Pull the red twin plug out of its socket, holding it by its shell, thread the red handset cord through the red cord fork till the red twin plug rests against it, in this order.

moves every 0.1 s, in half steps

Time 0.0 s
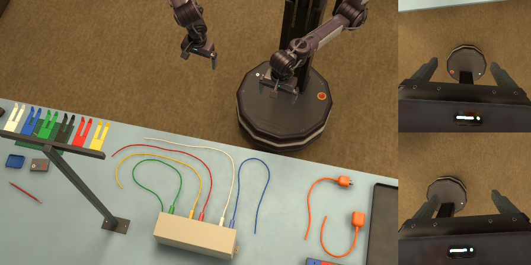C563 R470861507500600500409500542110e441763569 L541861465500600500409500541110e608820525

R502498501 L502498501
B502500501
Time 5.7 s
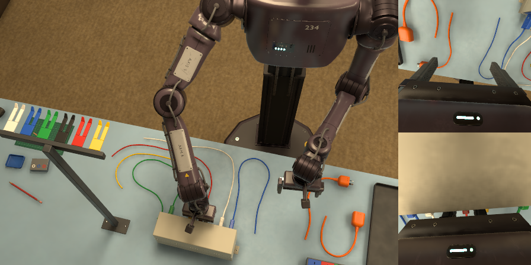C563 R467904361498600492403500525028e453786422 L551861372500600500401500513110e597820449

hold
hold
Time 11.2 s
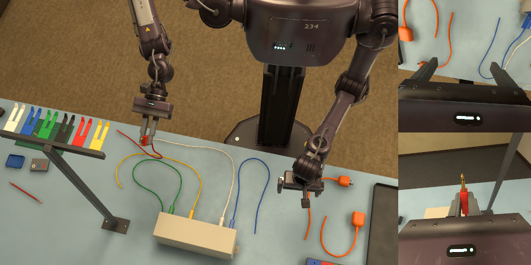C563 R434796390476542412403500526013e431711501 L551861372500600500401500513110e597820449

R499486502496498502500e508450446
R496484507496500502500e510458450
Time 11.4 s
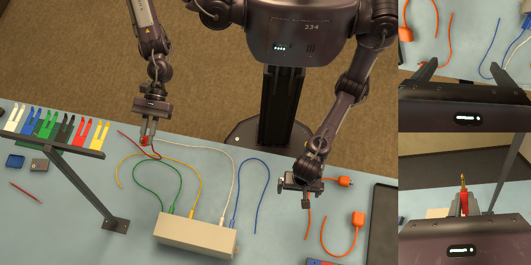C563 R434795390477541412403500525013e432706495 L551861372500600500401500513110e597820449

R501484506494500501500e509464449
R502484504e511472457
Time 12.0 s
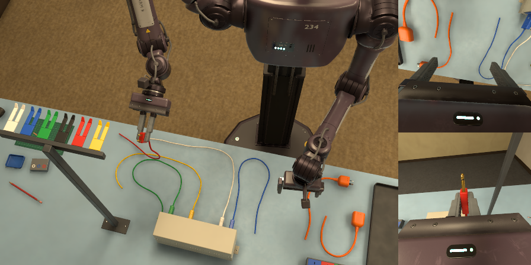C563 R432790391477536410403500525013e436696483 L551861372500600500401500513110e597820449

R469410511477500507500e542458493
R465390511471498508500
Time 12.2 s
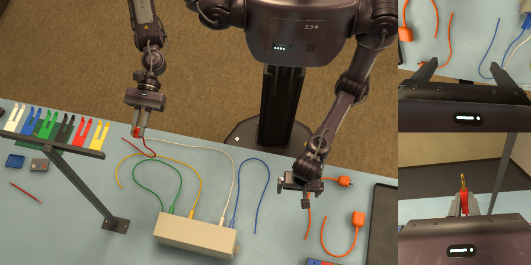C563 R429781391476529407403500525013e441691482 L551861372500600500401500513110e597820449

R464384513469500509500e538482552
R462386511469500509500e528498575 L502498504
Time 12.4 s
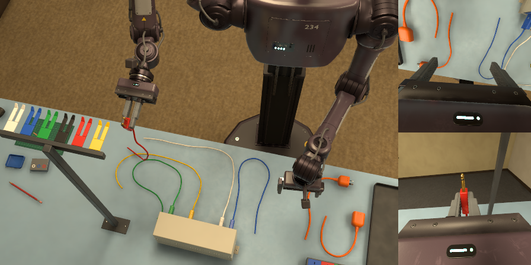C563 R425771392476520405403500524013e446688487 L551861372500600500401500513110e597820449

R464388508470500507500e524514593
R468394506474500507500e518538613
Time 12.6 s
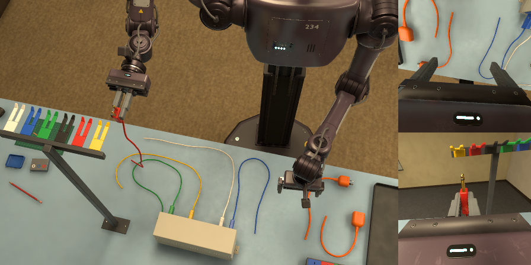C563 R420756393476505403403500524013e449689498 L551860373500600500401500513110e597820449

R472400503477500507500e513558617
R480414502482500505500e510576608
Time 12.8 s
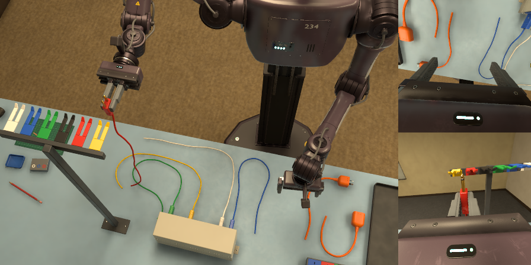C563 R417745393476496403403500524013e451695511 L551860373500600500401500513110e597820449

R487430499e508586595
R490440496e508576574
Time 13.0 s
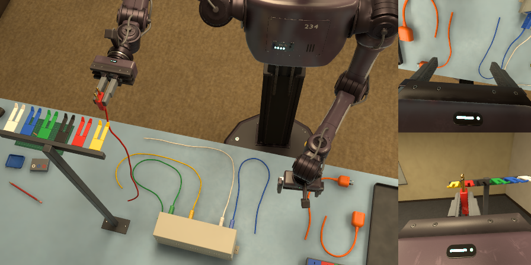C563 R415738393476492403403500524013e452704522 L551861373500600500401500513110e597820449

R492444497e505552544
R495446497e504528524
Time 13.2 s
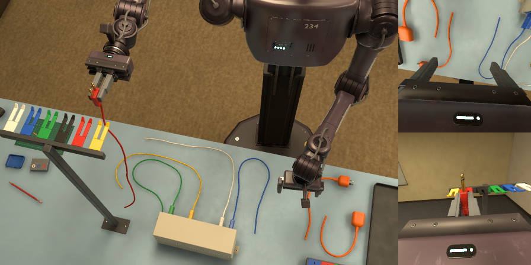C563 R413732392476492403403500524013e453710527 L551861373500600500401500513110e597820449

R498454496e501516510
R499468497e497514505
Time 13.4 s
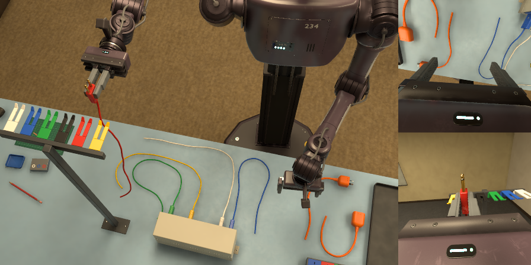C563 R413727392476493403403499524013e453712528 L551861372500600500401500513110e597820449

R501480498e494512501
hold
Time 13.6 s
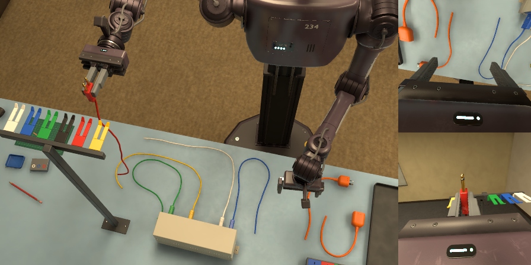C563 R412725391476493403403500525013e453713529 L551861372500600500401500513110e597820449

hold
hold
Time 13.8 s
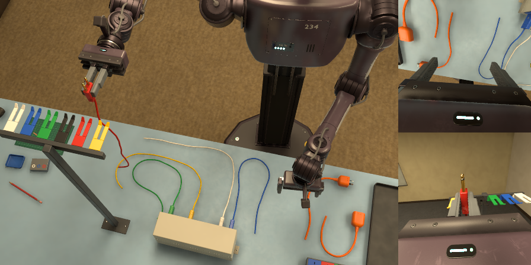C563 R412725391476493403403500525013e453714529 L551860372500600500401500513110e597821449

hold
hold
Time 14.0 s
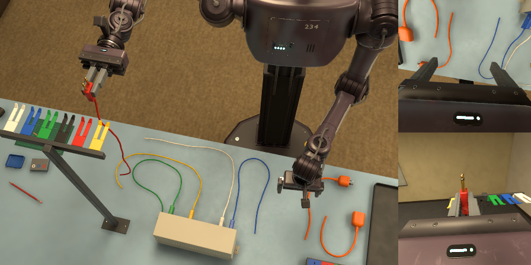C563 R412725391476493403403500525013e453714529 L551860372500600500401500513110e597821449

R505498503
hold
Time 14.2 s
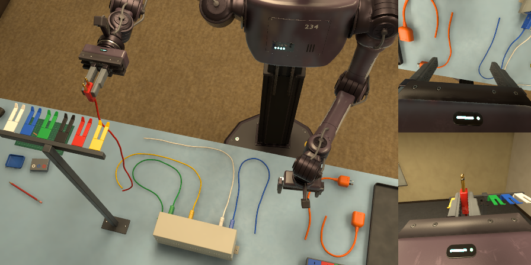C563 R412725391476493403403500525013e453714529 L551861372500600500401500513110e597821449

hold
hold
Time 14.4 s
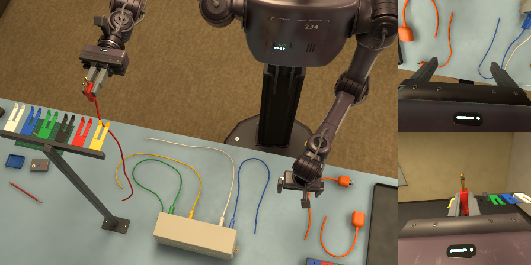C563 R412725391476493403403500525013e453714529 L551861372500600500401500513110e597821449

hold
hold
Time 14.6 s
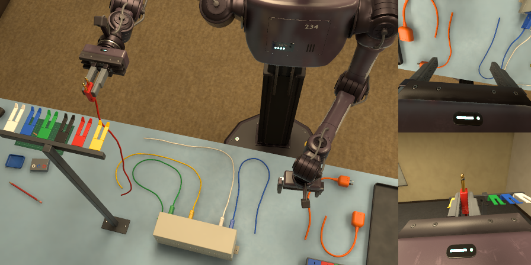C563 R412725391476493403403500525013e453714529 L551861372500600500401500513110e597821449

hold
hold
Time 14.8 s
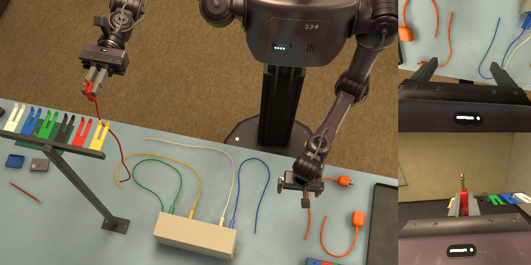C563 R412725391476493403403500525013e453714529 L551861372500600500401500513110e597821449

hold
hold
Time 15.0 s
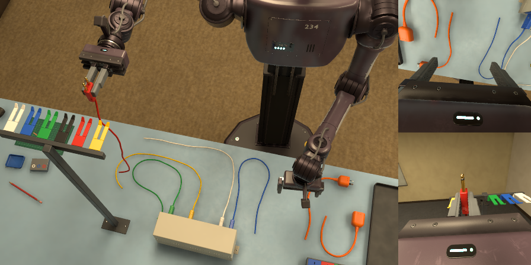C563 R412725391476493403403500525013e453714529 L551861372500600500401500513110e597821449

hold
hold
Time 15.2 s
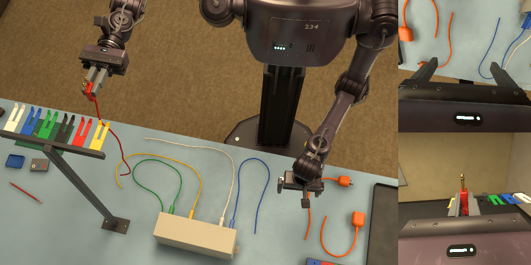C563 R412725391476493403403500525013e453714529 L551861372500600500401500513110e597821449

R491508473498502499500e452528482
R480516445496502500500e418542458
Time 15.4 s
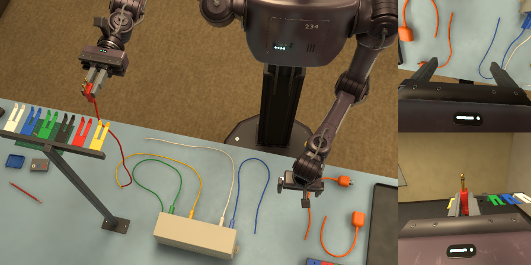C563 R412725391475492403403500525013e449716528 L551860372500600500401500513110e597820449

R480514442e430528453
R484508454
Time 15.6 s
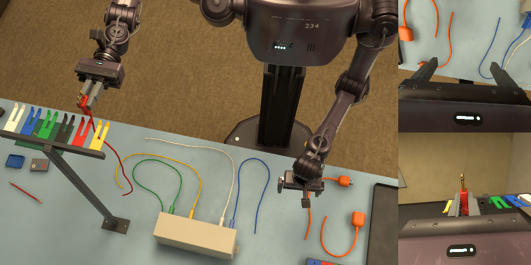C563 R409727382475491404403500525013e441719522 L551861372500600500401500513110e597820449

R494502465
R500500469
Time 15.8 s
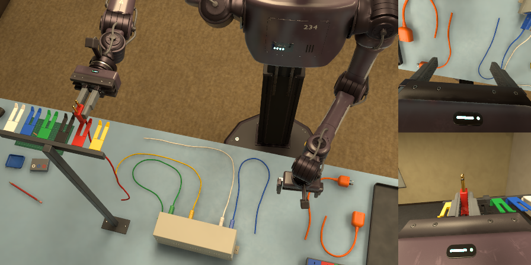C563 R407728377475491404403500525013e437720519 L550861372500600500401500513110e597820449

R501500477
R497504479
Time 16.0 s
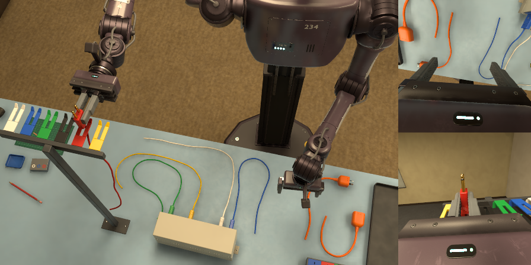C563 R407728374475491404403500525013e434721516 L551860372500600500401500513110e597820449

R497510486
R498510492
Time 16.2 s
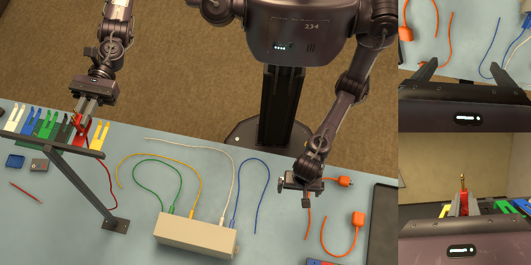C563 R406729372475491404403500525013e433722514 L551861372500600500401500513110e597820449

R501508498
R505504503
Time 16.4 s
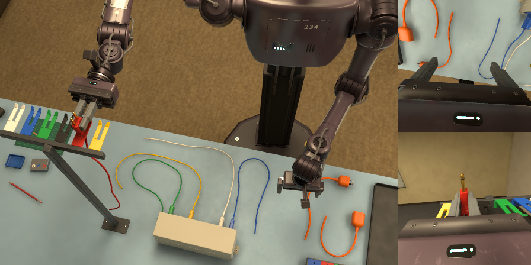C563 R406731371475491404403500525013e432723513 L551861372500600500401500513110e597820449

hold
hold
